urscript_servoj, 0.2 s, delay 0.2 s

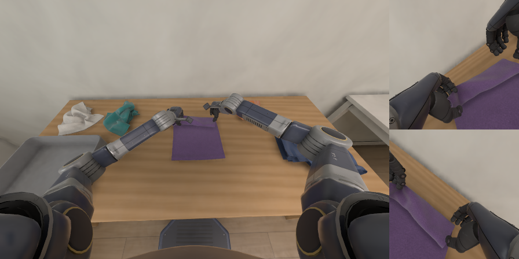R joints 32 71 -90 75 47 -51 48, 636 -109 878, 5 10 -99, 99 12 6, 35, tips 15 22 124, 21 71 125, 4 72 125, -13 72 122, -28 74 109. L joints 34 53 -83 87 16 -55 56, 613 81 872, 24 -11 -96, -96 8 -25, 32, tips 15 -23 124, 21 -71 126, 4 -70 125, -13 -70 122, -28 -72 109. Torso joints 572. Base. Head 0 52. Camera 110 0 1427, 62 0 -79, 0 -100 0
servoj([0.5657, 1.2432, -1.5720, 1.3131, 0.8194, -0.8920, 0.8359]) # right
rq_move(163) # right
set_thumb([0.015, 0.022, 0.124]) # right
set_index([0.021, 0.071, 0.125]) # right
set_middle([0.004, 0.072, 0.125]) # right
set_ring([-0.013, 0.072, 0.122]) # right
set_little([-0.028, 0.074, 0.109]) # right
servoj([0.5999, 0.9329, -1.4461, 1.5103, 0.2781, -0.9582, 0.9749]) # left
rq_move(169) # left
set_thumb([0.015, -0.023, 0.124]) # left
set_index([0.021, -0.071, 0.126]) # left
set_middle([0.004, -0.070, 0.125]) # left
set_ring([-0.013, -0.070, 0.122]) # left
set_little([-0.028, -0.072, 0.109]) # left
set_torso([0.572])
set_base([0.000, 0.000, 0.0000])
set_head([-0.0016, 0.9021])

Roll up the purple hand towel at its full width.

servoj([0.5271, 1.2439, -1.5706, 1.2425, 0.8995, -0.9136, 0.7669]) # right
rq_move(165) # right
set_thumb([0.015, 0.022, 0.125]) # right
set_little([-0.027, 0.075, 0.109]) # right
servoj([0.6978, 0.7766, -1.5301, 1.5915, -0.0181, -0.8825, 1.0833]) # left
rq_move(171) # left
set_index([0.020, -0.069, 0.126]) # left
set_ring([-0.013, -0.069, 0.122]) # left
set_little([-0.028, -0.071, 0.109]) # left
set_head([0.0005, 0.9022])
